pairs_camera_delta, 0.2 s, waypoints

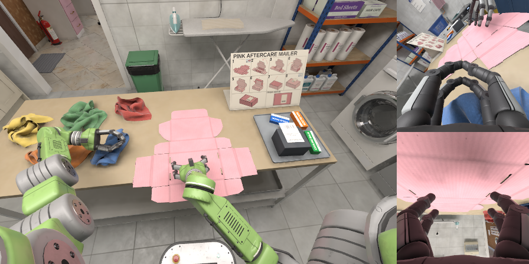R -37 136 698, -16 -8 98, -97 18 -14, 104, tips 18 -60 147, 18 60 146, -18 60 147, -18 -60 147. L -334 38 734, 95 7 29, -9 100 4, 0, tips 18 4 145, 18 -5 145, -18 -5 145, -18 4 145. Base. Head -3 52. Camera 1509, 1 -62 -79

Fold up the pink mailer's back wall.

R: position x=+3 y=+1 z=-2 rotation rx=+0.1 ry=-0.2 rz=+0.1 grip=-1 thumb thumb_x=+0 thumb_y=+0 thumb_z=+0 index index_x=+0 index_y=+0 index_z=+0 middle middle_x=+0 middle_y=+1 middle_z=+0 ring ring_x=+0 ring_y=+0 ring_z=+0 | L: position x=+3 y=+0 z=-3 rotation rx=+0.1 ry=-0.1 rz=+0.1 thumb thumb_x=+0 thumb_y=-32 thumb_z=-23 index index_x=+0 index_y=+44 index_z=-37 middle middle_x=+0 middle_y=+44 middle_z=-36 ring ring_x=+0 ring_y=-44 ring_z=-37 | base forward=-17 left=-9 turn_left=-4.0
